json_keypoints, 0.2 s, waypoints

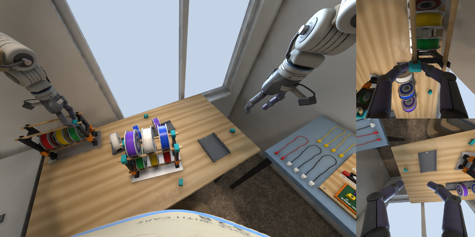R 417 -270 1107, 17 0 -99, -28 96 -5, 52, tips 0 -34 146, 0 34 147. L 437 490 982, -1 0 -100, 90 44 -1, 19, tips 0 17 145, 0 -19 146. Base. Camera 99 4 1397, 67 2 -74, 3 -100 0
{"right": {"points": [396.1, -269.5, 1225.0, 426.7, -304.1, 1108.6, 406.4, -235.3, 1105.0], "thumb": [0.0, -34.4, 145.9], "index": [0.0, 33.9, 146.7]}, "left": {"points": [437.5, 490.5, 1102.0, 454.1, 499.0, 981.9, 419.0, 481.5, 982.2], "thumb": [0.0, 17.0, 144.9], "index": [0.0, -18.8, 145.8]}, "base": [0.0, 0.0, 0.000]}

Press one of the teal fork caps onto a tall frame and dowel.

{"right": {"points": [396.2, -269.4, 1225.1, 426.7, -304.0, 1108.6, 406.4, -235.2, 1105.0], "thumb": [0.0, -34.1, 146.2], "index": [0.0, 34.3, 146.8]}, "left": {"points": [437.1, 490.3, 1098.4, 447.1, 495.5, 978.3, 425.3, 484.8, 978.5], "thumb": [0.0, -15.1, 126.8], "index": [0.0, 29.1, 111.8]}, "base": [0.1, 0.0, 0.000]}
